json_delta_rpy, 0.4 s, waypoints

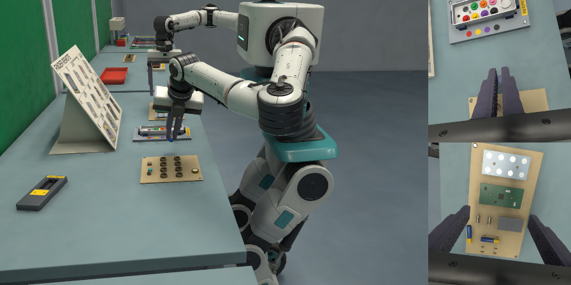R 401 -279 880, 1 0 -100, 100 6 1, 98. L 367 154 864, 16 -50 -85, -99 -6 -15, 8. Base. Camera 334 1197 1252, -8 -93 -37, -100 8 2

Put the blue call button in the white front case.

{"right": {"position": {"x": -0.1, "y": 0.1, "z": -0.3}, "rotation": {"roll": 0.1, "pitch": 0.0, "yaw": 0.0}}, "left": {"position": {"x": 61.5, "y": -132.8, "z": -0.7}, "rotation": {"roll": -2.2, "pitch": 6.3, "yaw": -0.2}}, "base": {"forward": 0.2, "left": -0.1, "turn_left": 0.0}}
